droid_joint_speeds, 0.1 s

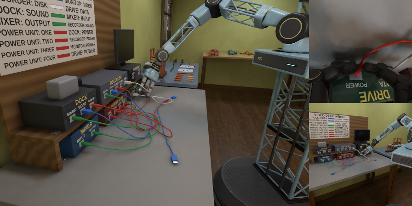R joints 64 71 42 93 -54 15 -86, 772 -362 24, 48 13 -86, 2 99 16, 9, tips 0 -18 158, 30 122 160, 0 14 161, -30 125 157. Torso joints 583. Camera 847 884 421, -12 -93 -35, -99 12 2

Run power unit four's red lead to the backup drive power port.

[0.00, 0.00, 0.00, 0.00, 0.00, 0.00, 0.00, 1.00, 0.000, 0.060, -0.038, 0.000, -0.041, 0.031, 0.000, -0.086, -0.070, 0.000, -0.022, 0.017, 0.000]
